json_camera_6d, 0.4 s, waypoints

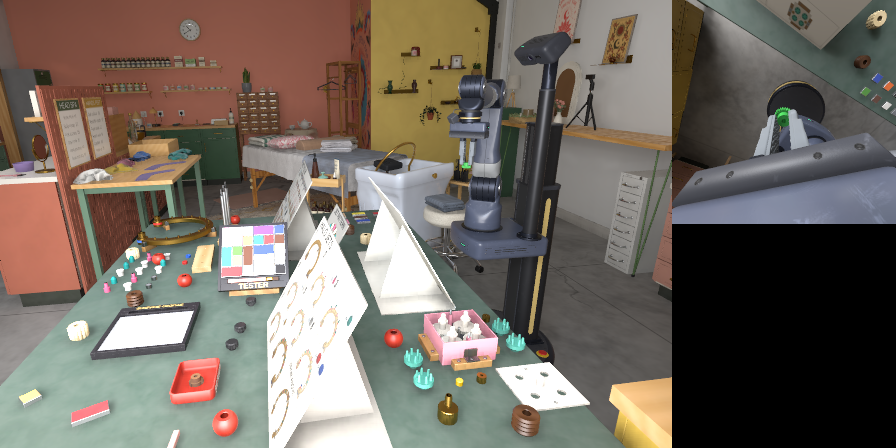R 416 -201 1324, 2 95 31, -81 -17 56, 16. Base. Camera 547, -3 -95 -31
{"arm": {"position": [0.416, -0.201, 1.324], "rotation": [-0.585, 0.262, -0.768, -0.811, -0.166, 0.561], "gripper": 0.016}, "base": [0.000, 0.000, 0.000]}

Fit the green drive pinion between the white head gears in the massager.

{"arm": {"position": [0.416, -0.200, 1.324], "rotation": [-0.585, 0.262, -0.767, -0.811, -0.167, 0.561], "gripper": 0.000}, "base": [0.009, 0.120, -0.009]}
